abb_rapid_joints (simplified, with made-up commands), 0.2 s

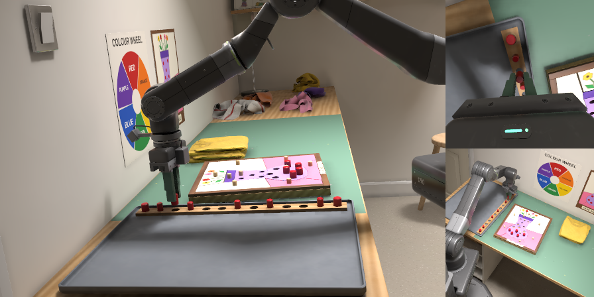R joints 11 68 47 0 64 15, 722 -200 51, 0 0 -100, -45 -89 0, 17. Torso joints 430. Base. Camera 733 960 420, -12 -97 -23, -98 14 -10
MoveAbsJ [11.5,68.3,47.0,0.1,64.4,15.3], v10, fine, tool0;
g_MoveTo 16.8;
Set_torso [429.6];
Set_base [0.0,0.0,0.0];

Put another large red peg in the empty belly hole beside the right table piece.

MoveAbsJ [12.4,64.3,49.8,0.1,65.6,14.4], v200, fine, tool0;
g_MoveTo 9.8;
